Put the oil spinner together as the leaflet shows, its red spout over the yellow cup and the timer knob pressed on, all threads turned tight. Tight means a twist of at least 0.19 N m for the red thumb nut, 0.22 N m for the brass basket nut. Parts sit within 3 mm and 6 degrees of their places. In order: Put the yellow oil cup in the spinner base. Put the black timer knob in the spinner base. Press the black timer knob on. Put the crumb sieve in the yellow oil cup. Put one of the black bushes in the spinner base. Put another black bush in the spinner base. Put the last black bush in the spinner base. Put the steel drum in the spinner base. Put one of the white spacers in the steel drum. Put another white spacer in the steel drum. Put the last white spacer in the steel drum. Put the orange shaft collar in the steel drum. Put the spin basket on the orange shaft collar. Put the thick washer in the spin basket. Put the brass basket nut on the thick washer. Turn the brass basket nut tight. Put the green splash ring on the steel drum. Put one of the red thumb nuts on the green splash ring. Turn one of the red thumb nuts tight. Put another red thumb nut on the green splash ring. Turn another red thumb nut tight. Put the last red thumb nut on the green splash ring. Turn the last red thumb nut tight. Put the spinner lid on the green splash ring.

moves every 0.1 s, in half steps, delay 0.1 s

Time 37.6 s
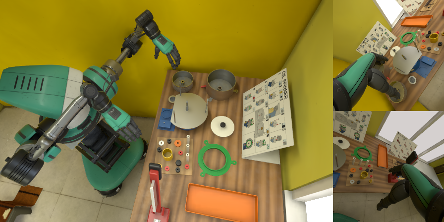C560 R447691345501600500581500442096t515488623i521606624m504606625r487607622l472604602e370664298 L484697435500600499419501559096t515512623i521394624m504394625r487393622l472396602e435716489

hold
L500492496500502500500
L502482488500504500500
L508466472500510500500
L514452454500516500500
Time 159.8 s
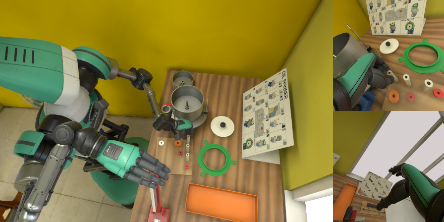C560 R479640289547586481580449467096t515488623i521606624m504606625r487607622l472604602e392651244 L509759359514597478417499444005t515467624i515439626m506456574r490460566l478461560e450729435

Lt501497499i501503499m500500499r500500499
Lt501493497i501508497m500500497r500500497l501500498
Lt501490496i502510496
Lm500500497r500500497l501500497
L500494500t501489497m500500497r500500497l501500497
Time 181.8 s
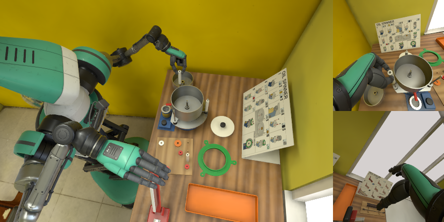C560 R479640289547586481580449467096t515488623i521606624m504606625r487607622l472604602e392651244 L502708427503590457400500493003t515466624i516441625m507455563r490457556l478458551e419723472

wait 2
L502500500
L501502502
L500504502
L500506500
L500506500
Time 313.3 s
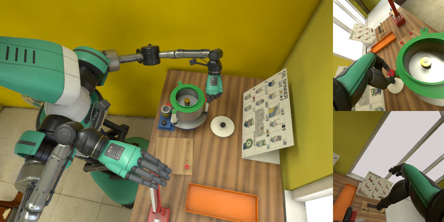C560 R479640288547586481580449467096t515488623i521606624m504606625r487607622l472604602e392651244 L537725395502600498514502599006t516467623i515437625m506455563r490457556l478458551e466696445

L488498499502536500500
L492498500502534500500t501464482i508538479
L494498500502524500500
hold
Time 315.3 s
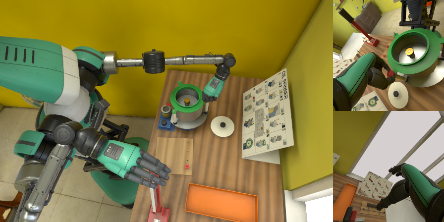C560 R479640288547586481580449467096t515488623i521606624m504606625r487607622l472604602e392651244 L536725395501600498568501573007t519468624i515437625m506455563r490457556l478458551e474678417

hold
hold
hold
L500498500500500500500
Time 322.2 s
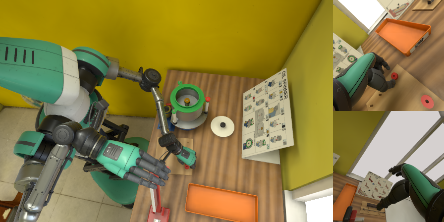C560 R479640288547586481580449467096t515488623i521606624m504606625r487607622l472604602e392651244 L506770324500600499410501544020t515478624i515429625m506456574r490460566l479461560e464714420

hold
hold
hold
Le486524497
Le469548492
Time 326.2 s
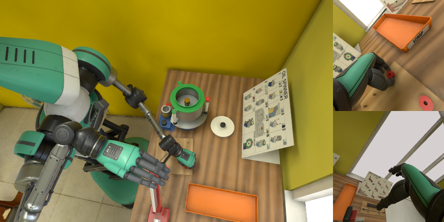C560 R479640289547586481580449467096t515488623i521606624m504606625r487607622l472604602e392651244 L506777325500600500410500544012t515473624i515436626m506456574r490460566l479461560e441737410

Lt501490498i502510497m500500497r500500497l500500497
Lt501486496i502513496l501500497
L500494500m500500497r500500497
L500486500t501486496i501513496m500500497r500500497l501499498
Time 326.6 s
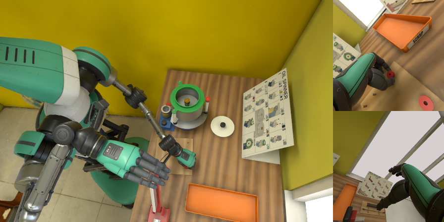C560 R479640289547586481580449467096t515488623i521606624m504606625r487607622l472604602e392651244 L506777325500600500410500544009t516471624i516438625m506456571r490460563l479461557e441737410

L500476500t501487497m500500497l500500498
L500474500m500500497r500500497l500500498
L500480502m500500497r500500497l500500498
L500490500
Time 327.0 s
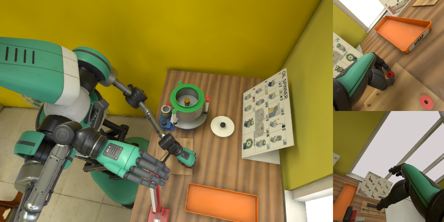C560 R479640289547586481580449467096t515488623i521606624m504606625r487607622l472604602e392651244 L506773325500600500410500544009t516471624i515438625m507456568r490460560l479460554e442737410

L500496500m500500497r500499498l500499498
hold
hold
L499484504500498502500m500499498r499499499l500499499
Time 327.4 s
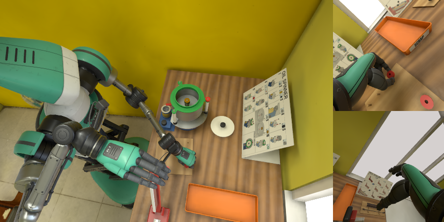C560 R479640289547586481580449467096t515488623i521606624m504606625r487607622l472604602e392651244 L506772325500600500410500544009t516471624i515438625m507456565r490459558l479459552e442737410

L500464506500494502500
L500436515498490500500e526482513
L498414522500486500500r500499499e536474520
L499402537500482500500e546466530
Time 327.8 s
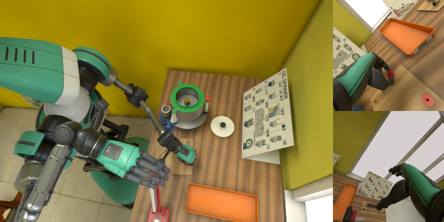C560 R479640288547586481580449467096t515488623i521606624m504606625r487607622l472604602e392651244 L506763327500600499408501540010t516471624i515438625m507455563r490458557l478458552e444736411

L500400549500482500500e549462535
L500406564502480500500e544462544
L500412572501480502500e531472541
L498418580501480502500e517482539
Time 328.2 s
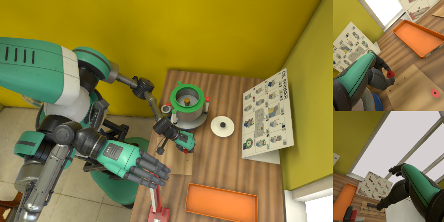C560 R479640289547586481580449467096t515488623i521606624m504606625r487607622l472604602e392651244 L506744337501600499404501527010t516471624i515438625m507455563r490458556l478458551e452729419

L498426588501482502500e510486542
L498432595500482500500
L499440599502480500500
L498446603502480500500
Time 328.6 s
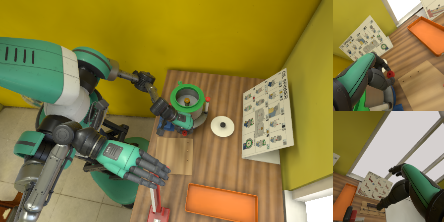C560 R479640289547586481580449467096t515488623i521606624m504606625r487607622l472604602e392651244 L505729355501600498401501514010t516471624i515438625m507455563r490458556l478458551e454726428

L498450605501480502500
L497456607501480502500
L497460609501480502500
L498466613502480500500e486478577
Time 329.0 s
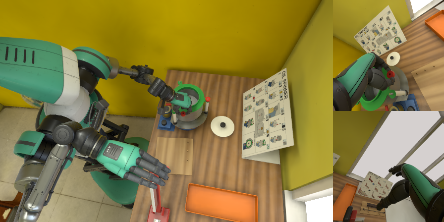C560 R479640289547586481580449467096t515488623i521606624m504606625r487607622l472604602e392651244 L504720376500600499400500501010t516471624i515438625m507455563r490458556l478458551e453724438

L498472613502480500500e482464593
L499476615502480500500e474448609
L498482613500482502500e462434616
L497490615500482502500e445418624
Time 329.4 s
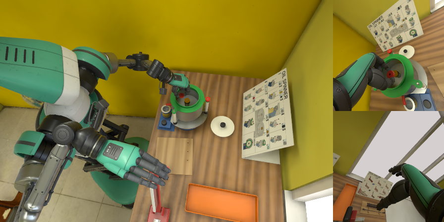C560 R479640289547586481580449467096t515488623i521606624m504606625r487607622l472604602e392651244 L503715399500600499401500487010t516471624i515438625m507455563r490458556l478458551e449718456

L498500613500480500500e430406618
L497514600500482500500e424414594
L498526582500484500500
L499530553500490500500
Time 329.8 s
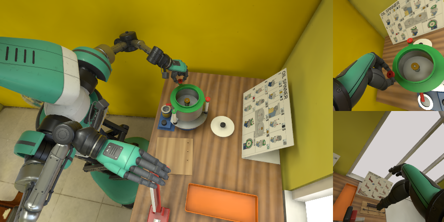C560 R479640289547586481580449467096t515488623i521606624m504606625r487607622l472604602e392651244 L502716421500600498403500474010t516471624i515438625m507455563r490458556l478458551e435701479

L499526527502494500500
L500514508
L501504502
hold
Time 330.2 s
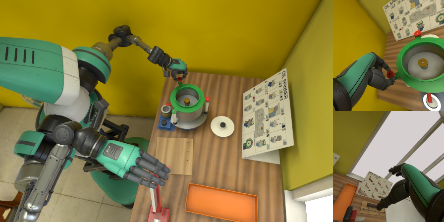C560 R479640289547586481580449467096t515488623i521606624m504606625r487607622l472604602e392651244 L502720426500600499405500470010t516471624i515438625m507455563r490458556l478458551e428696484

hold
hold
L498502501
L500506502
L500510502
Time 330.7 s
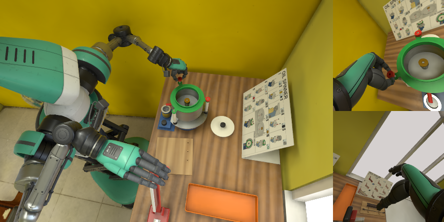C560 R479640289547586481580449467096t515488623i521606624m504606625r487607622l472604602e392651244 L502721426500600499405500470010t516471624i515438625m507455563r490458556l478458551e427695485

L500510500
L498510500t499487496r500499499l500500499
L498510500
L500510500
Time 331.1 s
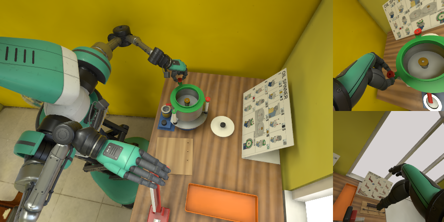C560 R479640289547586481580449467096t515488623i521606624m504606625r487607622l472604602e392651244 L502723426500600499405500470010t515471624i515438625m507455563r490457556l478458551e427695485

L500510500
L500510500
L500510502
L500508502
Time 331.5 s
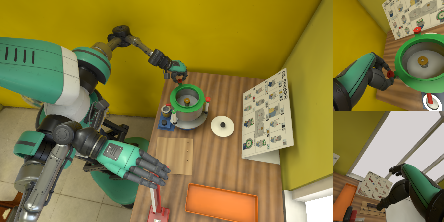C560 R479640289547586481580449467096t515488623i521606624m504606625r487607622l472604602e392651244 L502725426500600499405500470010t515471624i515438625m507455563r490457555l478458550e426696485

hold
L500498502
hold
L500500502
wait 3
L500500502500514500500
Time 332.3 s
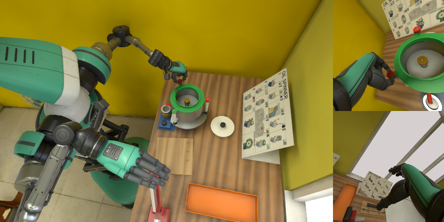C560 R479640288547586481580449467096t515488623i521606624m504606625r487607622l472604602e392651244 L502725426500600499405500470010t515471624i515438625m507455563r490457555l478458550e426696485

L500500502500530500500
L498500501500540500500
L500500502500540500500
L500500502500540500500
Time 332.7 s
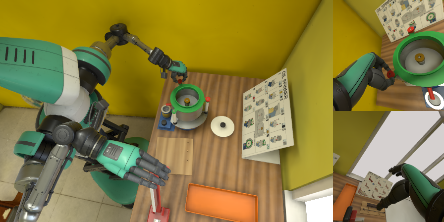C560 R479640288547586481580449467096t515488623i521606624m504606625r487607622l472604602e392651244 L502725426500600499401500486009t516471624i515437625m507455563r490457555l478458550e422694487

L500500502500538500500
L499500504498526500500
hold
L500500502500502500500
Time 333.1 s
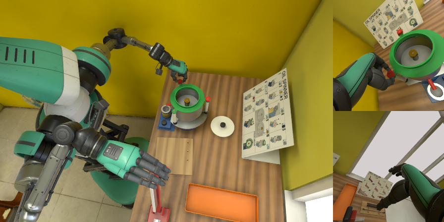C560 R479640288547586481580449467096t515488623i521606624m504606625r487607622l472604602e392651244 L502725426500600498401500510009t516471624i515437625m507455563r490457555l478458550e418701486

hold
hold
Le501512494
Le502538484
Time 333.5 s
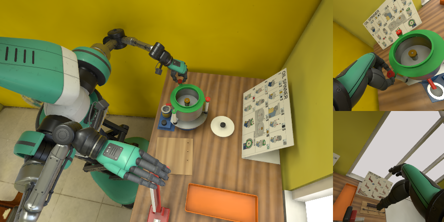C560 R479640288547586481580449467096t515488623i521606624m504606625r487607622l472604602e392651244 L502725426500600498401500511009t516471624i515437625m507455563r490457555l478458550e417701486

L499500504e503562472
Le506572462
Le507572456
Le508568453
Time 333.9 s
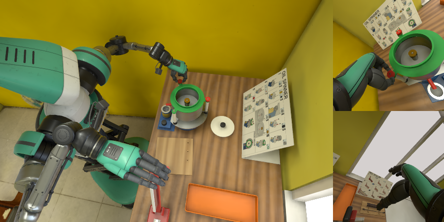C560 R479640288547586481580449467096t515488623i521606624m504606625r487607622l472604602e392651244 L502725426500600498401500511009t516470624i515437625m507455563r490457555l478458550e418711481

Le508550461
hold
hold
Lt498489497
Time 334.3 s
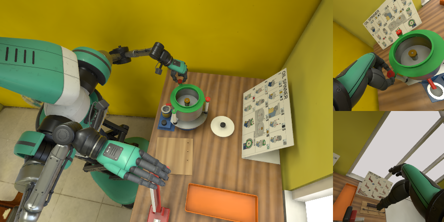C560 R479640288547586481580449467096t515488623i521606624m504606625r487607622l472604602e392651244 L502725426500600498401500511009t516470624i515437625m507455563r490457555l478458550e419721474

Lt499495499i501506499
Lt500501500i500499500
hold
Lt500502500i500499500
Lt500502500i500499500
Lt500502500i500498500
Lt500501500
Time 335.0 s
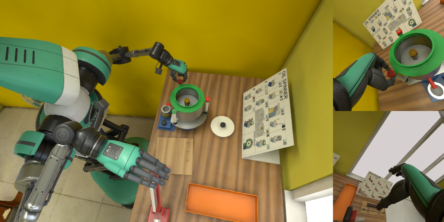C560 R479640289547586481580449467096t515488623i521606624m504606625r487607622l472604602e392651244 L502725427500600498401500511013t517473624i515434626m507455563r490457555l478458550e419721474

Lt500499500
L499498510t499500500i500498499m500501505r500501502l500501501
L501498527502500500500i500499500m500502507r500502506l501502505
L492498531t499501500i500499500m500502508r500501505l501501504
L477498519m500502504r500501503l501501506
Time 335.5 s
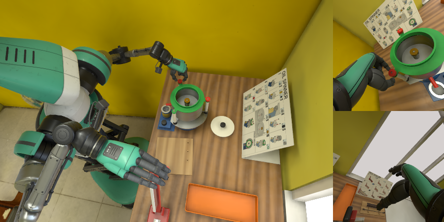C560 R479640289547586481580449467096t515488623i521606624m504606625r487607622l472604602e392651244 L502725429500600499401500511014t516473624i515432625m507456567r490458558l478460552e418721475

L474498495t499501501m500500502r500502504
L487500470m500500502l500501504
L493500455r500501503l500500502
L484500448m499499502r500500502
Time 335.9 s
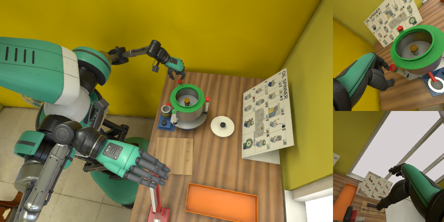C560 R478640289547586481580449467096t515488623i521606624m504606625r487607622l472604602e392651244 L499725429500600499401500511016t515475625i514430626m507458572r490460564l479461558e416722475

L501500457i502508499
L536500472i502512499r500499501
L549498500i501508499
L530500528i500501500
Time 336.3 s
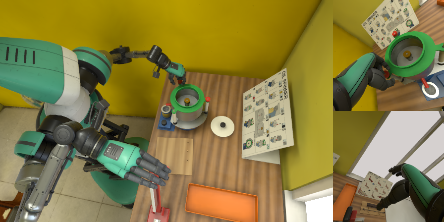C560 R479640288547586481580449467096t515488623i521606624m504606625r487607622l472604602e392651244 L501725421500600500401500511015t515475625i515431625m506457573r490460565l479461559e422720474

L513502545
L516500550500500500500i499498500m500500501
L500500541t494495499
L462502527t496493498
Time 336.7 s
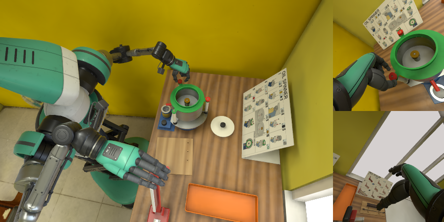C560 R478640288547586481579449467096t515488623i521606624m504606625r487607622l472604602e392651244 L505725428499600499401499511020t518480626i515432625m506457574r490460566l479461559e422719475

L449502499t499497499
L470500472t501500500
L487498455
L484500450
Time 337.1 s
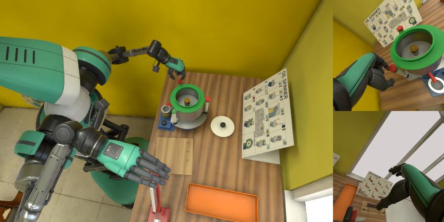C560 R479640289547586481580449467096t515488623i521606624m504606625r487607622l472604602e392651244 L499725429500600499401500511015t514474624i514430625m506457574r490460566l479461559e416721475

L501500457i502508499
L536500472i502513499
L548498500i501509499
L530498528i500502500
